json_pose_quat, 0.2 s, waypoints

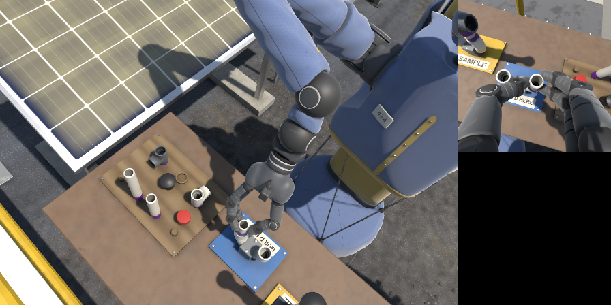R 706 -52 127, 57 18 -80, 34 -94 3, 15, tips 0 -18 175, 15 19 177, -15 20 177. Base. Camera 946 71 939, -36 -33 -87, -77 63 8
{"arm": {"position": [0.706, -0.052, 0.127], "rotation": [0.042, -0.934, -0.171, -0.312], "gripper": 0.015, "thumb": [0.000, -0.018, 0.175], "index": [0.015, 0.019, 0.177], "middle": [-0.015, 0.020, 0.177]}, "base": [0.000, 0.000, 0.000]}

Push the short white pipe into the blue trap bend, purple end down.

{"arm": {"position": [0.705, -0.052, 0.115], "gripper": 0.000, "thumb": [0.000, 0.012, 0.159], "index": [0.015, -0.008, 0.165], "middle": [-0.015, -0.007, 0.165]}}
